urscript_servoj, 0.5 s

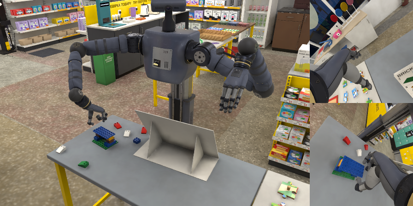R joints 88 48 -120 92 -56 70 43, 421 -237 134, 11 16 -98, -95 31 -6, 34, tips 15 13 110, 15 80 112, 6 44 74, -10 40 66, -21 39 60. L joints -3 67 48 119 77 -103 12, 381 476 443, 0 0 -100, -100 0 0, 96, tips 15 12 123, 21 -106 124, 4 -106 125, -13 -107 122, -28 -104 102. Torso joints 779. Base. Camera 1286 760 907, -73 -51 -45, -56 83 -2
servoj([1.5321, 0.8354, -2.1030, 1.6032, -0.9819, 1.2272, 0.7537]) # right
rq_move(164) # right
set_thumb([0.015, 0.013, 0.110]) # right
set_index([0.015, 0.080, 0.112]) # right
set_middle([0.006, 0.044, 0.074]) # right
set_ring([-0.010, 0.040, 0.066]) # right
set_little([-0.021, 0.039, 0.060]) # right
servoj([-0.0513, 1.1721, 0.8398, 2.0842, 1.3524, -1.8041, 0.2085]) # left
rq_move(0) # left
set_thumb([0.015, 0.012, 0.123]) # left
set_index([0.021, -0.106, 0.124]) # left
set_middle([0.004, -0.106, 0.125]) # left
set_ring([-0.013, -0.107, 0.122]) # left
set_little([-0.028, -0.104, 0.102]) # left
set_torso([0.779])
set_base([0.000, 0.000, 0.0000])

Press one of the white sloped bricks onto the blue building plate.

servoj([1.4671, 1.0212, -2.0169, 1.6109, -0.8522, 1.0667, 0.7144]) # right
rq_move(162) # right
set_thumb([0.015, 0.012, 0.110]) # right
set_index([0.015, 0.081, 0.111]) # right
set_ring([-0.010, 0.041, 0.066]) # right
servoj([-0.0517, 1.1711, 0.8401, 2.0844, 1.3514, -1.8040, 0.2076]) # left
